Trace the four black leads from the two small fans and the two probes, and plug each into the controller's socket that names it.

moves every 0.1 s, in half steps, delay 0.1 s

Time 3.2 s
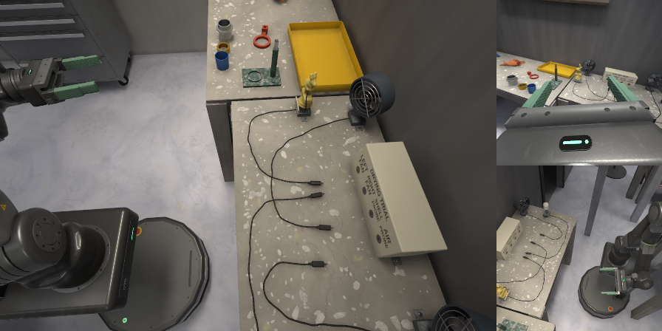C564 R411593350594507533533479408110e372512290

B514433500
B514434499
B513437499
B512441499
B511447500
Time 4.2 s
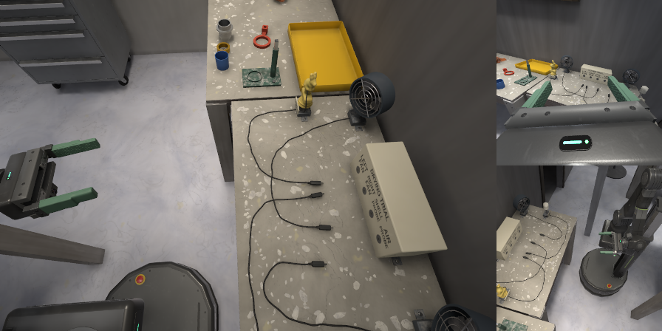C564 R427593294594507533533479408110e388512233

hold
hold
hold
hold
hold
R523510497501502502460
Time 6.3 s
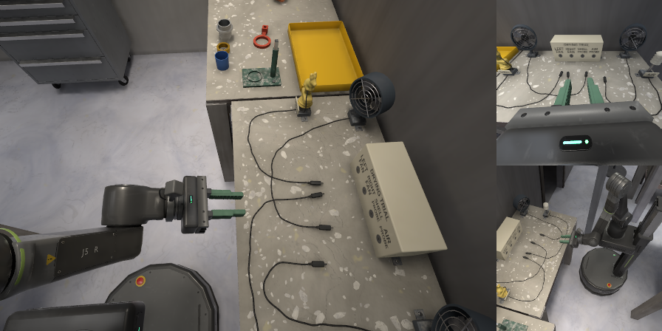C564 R493629287593537509512494401030e427522250

R590552491503512516500
R589554489503512516500
R589554489504512514500
R589554489504510514500
R587554490503510512500
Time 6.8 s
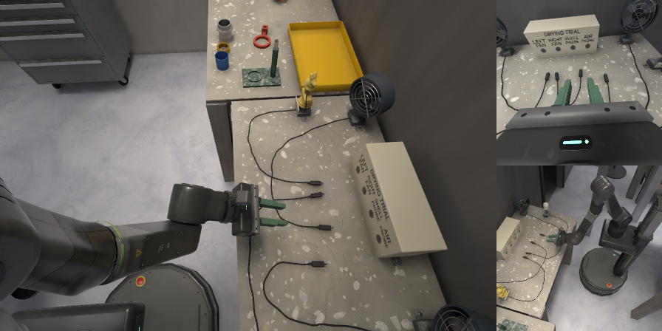C564 R521646285586550499500498400030e449534253

R585556490502510510500
R584558491502508510500
R581556490503506507500
R569550493
R557542495
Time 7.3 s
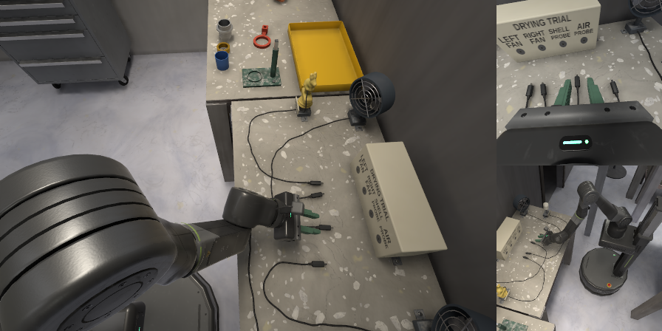C564 R543662283582557494493500400030e466548254

R540530496
R526520495
R511510500
R502502499
hold
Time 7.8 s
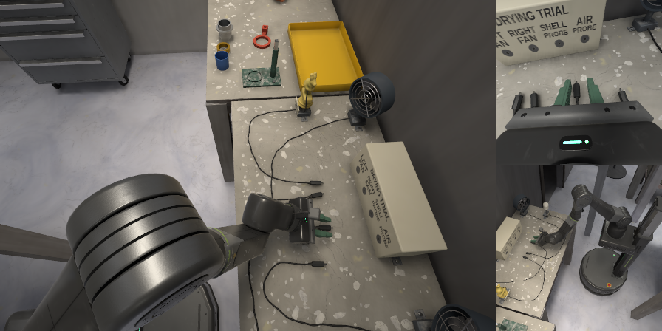C564 R550667282582557495493500400030e472553254

hold
hold
R499498498
hold
hold
R497496497
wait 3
R501510502
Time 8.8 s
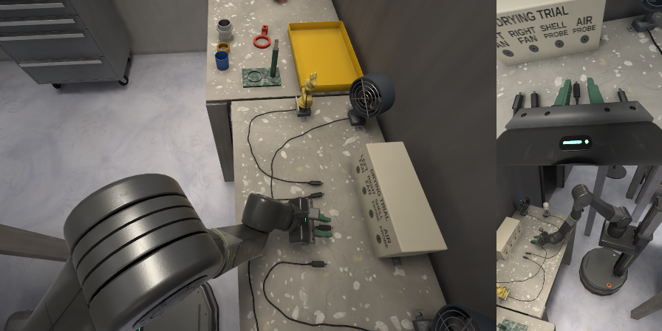C564 R549667282582557495493500400030e472553254

R501522506
R501530508
R502530505
R501526502
R500520500501500502500
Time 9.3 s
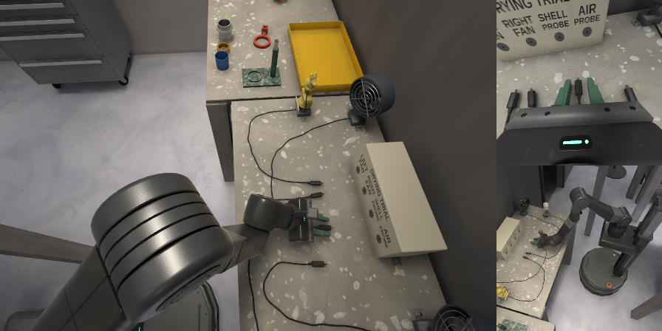C564 R550674284582557494493500400030e475559257

hold
R499502498
hold
hold
hold
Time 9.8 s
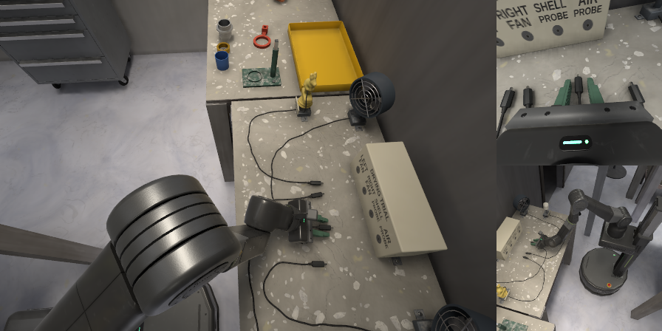C564 R551676284582557495493500400030e475560257

R497496499500500500470
hold
R499498498
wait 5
R504480505
R513460514
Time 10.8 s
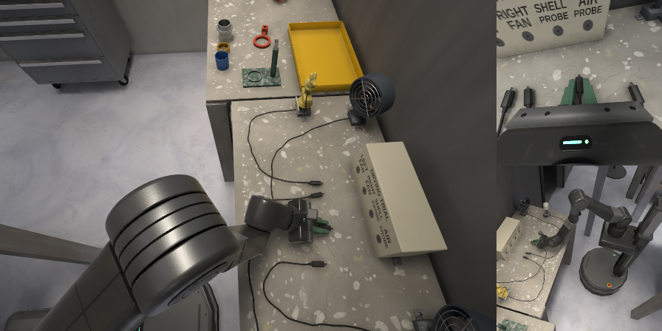C564 R551675284582557495493500400014e475560257

R518450536500498500500
R519454557500496500500
R516470576501494497500
R515484588501492497500
R512494591500490500500
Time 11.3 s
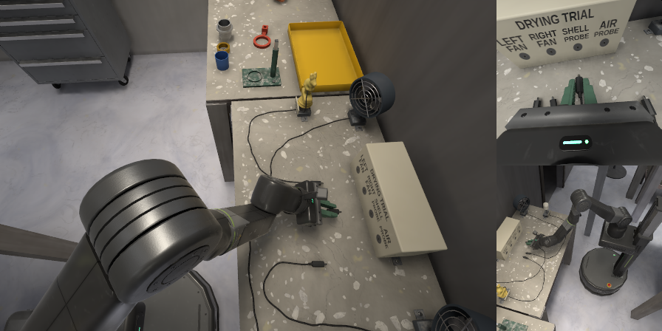C564 R556666298582557497497500400014e470559263

R513496593500490500500
R518498590502490499500
R528498582502492499500
R539500559500494500500
R548500538
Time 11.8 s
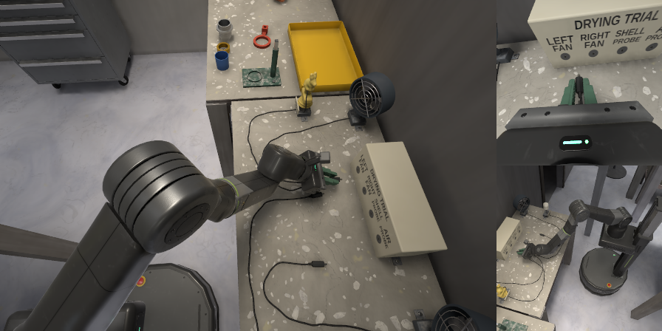C564 R562666322582557504505500400014e469570273

R543500518
R531498506
R515498500
hold
R499498498
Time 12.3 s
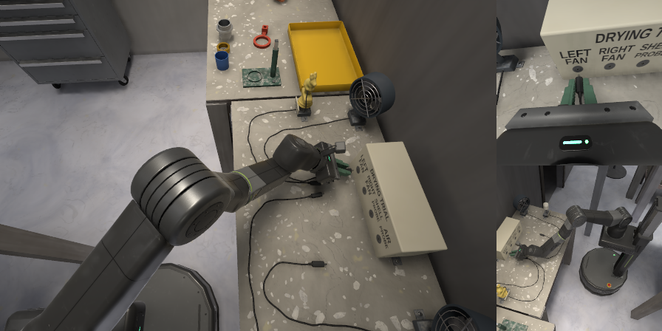C564 R570666326582557505506500400014e471576274

hold
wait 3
R504498498
R511498500
R513498499
R513496499
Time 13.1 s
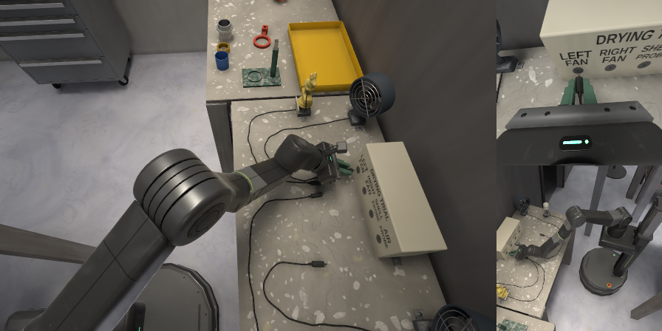C564 R572667326582557505506500400014e472577274

R511496500
R513496499
R515496495
R519496498501500497500
R523496498
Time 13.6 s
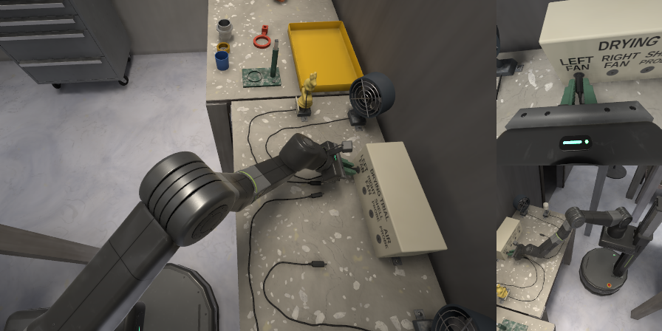C564 R575666327581558505506500400014e473579274

R526494499
hold
hold
R516494497
hold
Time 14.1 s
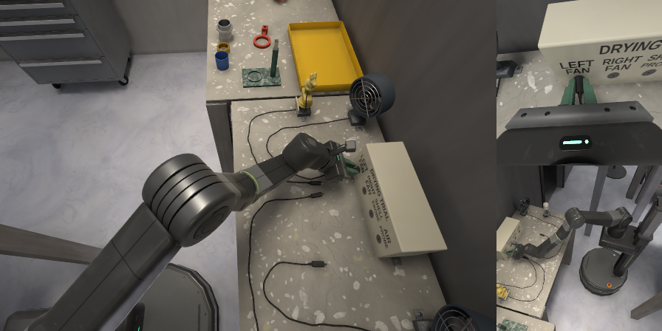C564 R576666327581558505506500400014e473580274

R516494497
R510496498
R503496497
R498496496
R496496495
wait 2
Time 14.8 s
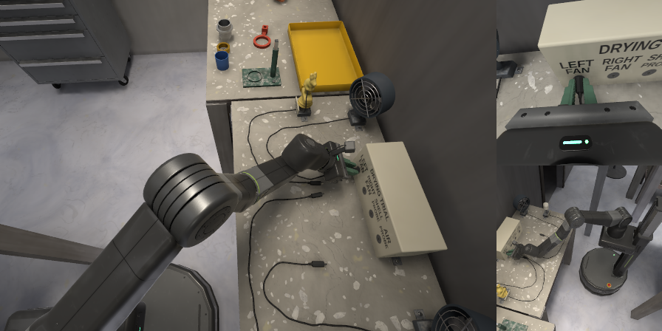C564 R576666327582557505506501400014e473579274

R498496495500500500516
hold
hold
R497496497499502498500
hold
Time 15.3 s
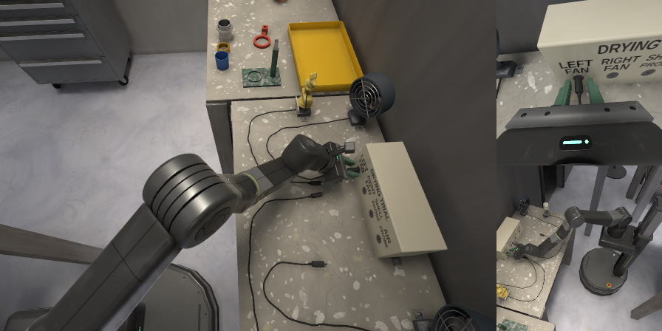C564 R576666326582557506506501400030e473579274

hold
hold
R482480495
R462462488500498500500
R438458475500496500500
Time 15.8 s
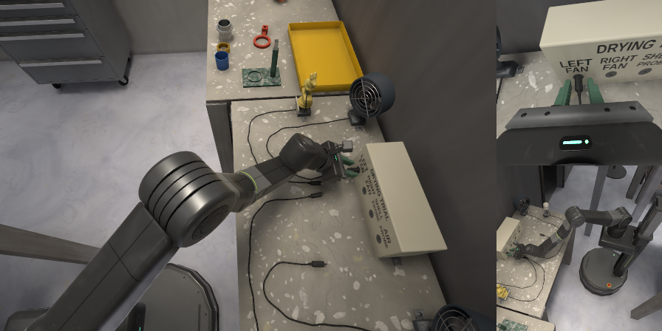C564 R574664326582557505506500400030e473578274

R425472459500492500500
R419494446500488500500
R419516440501486502500
R428534447499488503500
R443540460499492503500
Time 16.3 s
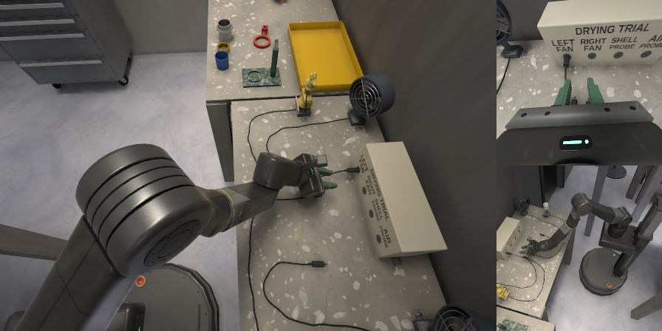C564 R552663313581557513516500401030e468557263

R460536474501494502500
R475526483
R486514489
hold
hold
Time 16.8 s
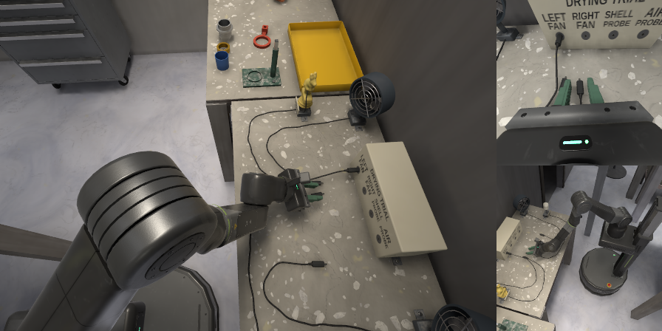C564 R546669309581557515518500402030e469558262

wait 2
R504514498
R506528499
R506532499
R504524500
R502514499
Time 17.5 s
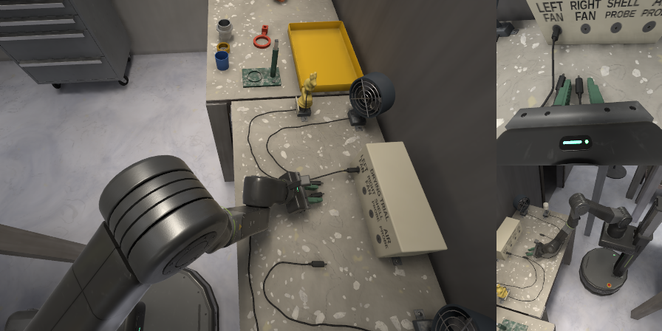C564 R548675310580557515518500402030e472563264

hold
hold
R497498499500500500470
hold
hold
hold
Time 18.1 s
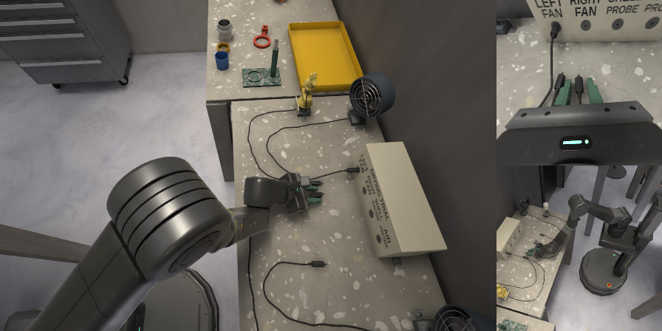C564 R548676310580557515518500402018e473563264

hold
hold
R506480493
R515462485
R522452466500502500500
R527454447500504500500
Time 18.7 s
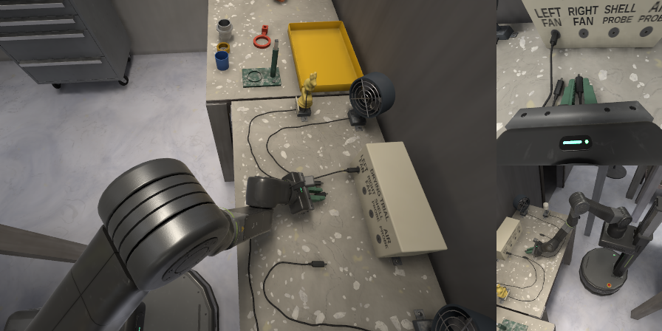C564 R550671308580557515518500402015e472561262

R527468429500506500500
R527484418500510500500
R525494412500512500500
R526498412500512500500
R533500417499510498500
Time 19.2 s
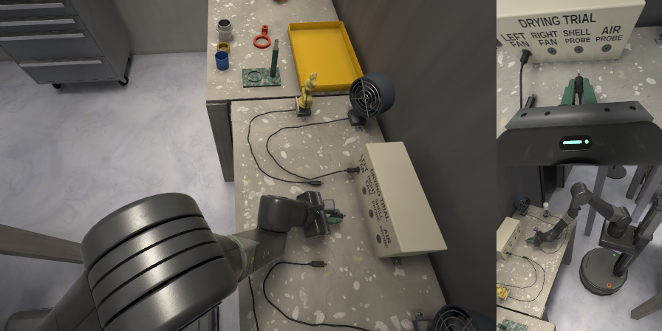C564 R557666288581558509511500401014e475554250

R544500428499508498500
R552500449500506500500
R551502471
R541502488
R529500496
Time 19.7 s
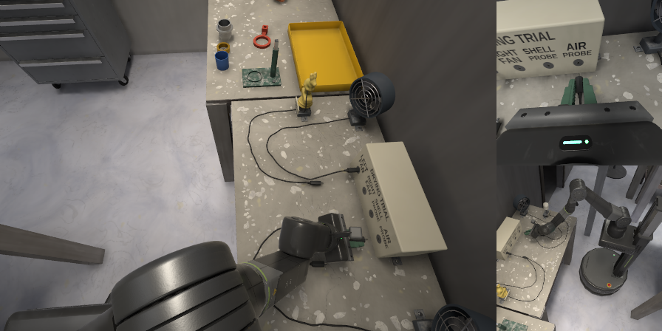C564 R571667274582558504505500400014e482557240

R514498498
R504498500
hold
hold
hold
R501498497500500511500
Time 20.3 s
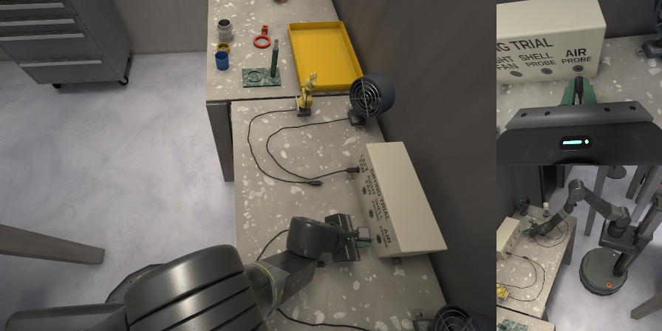C564 R573667274582558504505500400014e483558240

R501498497498500521500
R501498497500500524500
R500498500499500522500
R500498500499500513500
hold
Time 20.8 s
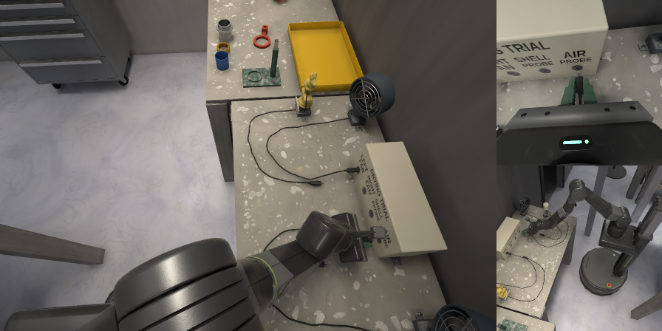C564 R574667274571570504505500400014e481556242

hold
hold
hold
R501496497
R505496498
R508496499
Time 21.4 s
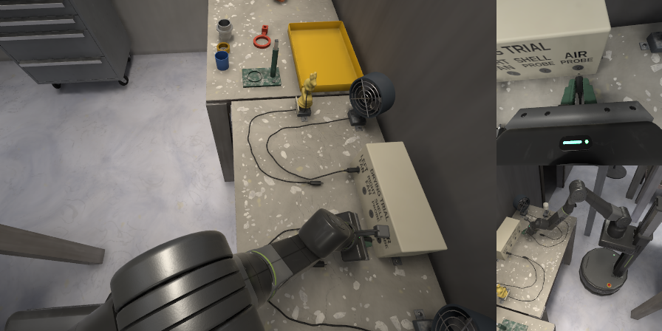C564 R574667274570571504505500400014e481556243

R508498499
R508498499
R510498498
R510498498
R507498497
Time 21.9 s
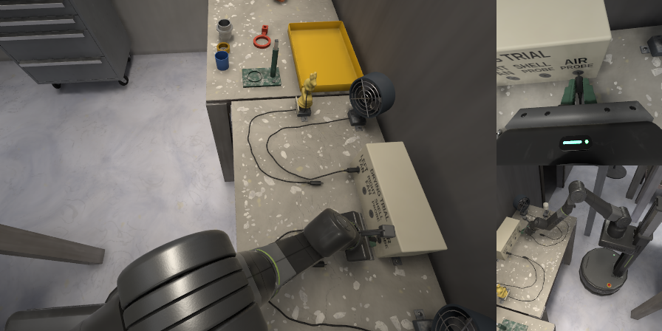C564 R577667274570571504506500400014e482558243

R505498498
hold
hold
R510498498
R516498497
